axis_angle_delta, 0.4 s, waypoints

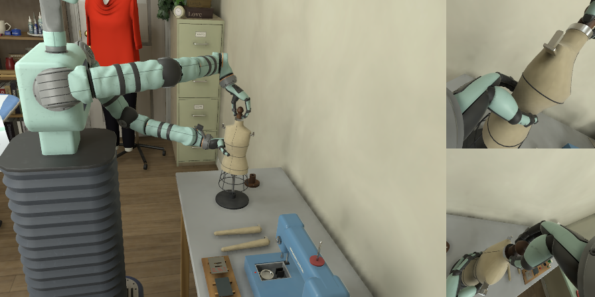R 612 -27 379, 0 0 -100, 67 -74 0, 23, tips 11 20 104, 18 57 105, 3 56 104. L 604 -20 219, 36 -92 -17, -93 -37 0, 57, tips 13 -5 105, 17 -75 105, 4 -75 105. Base. Camera 236 -1281 860, 22 87 -43, 97 -22 6

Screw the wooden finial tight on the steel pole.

right position: -0.1 0.0 0.0; rotation: 0.00 0.00 1.00 42.1; gripper: 2.4; thumb: 0.2 0.0 0.1; index: 0.0 0.0 0.0; middle: 0.0 0.2 0.0
left position: 0.0 -0.1 0.0; gripper: 4.2; thumb: 0.0 -1.6 -0.1; index: 0.0 1.3 0.0; middle: 0.0 0.8 -0.1
base: 0.0 0.0 0.0
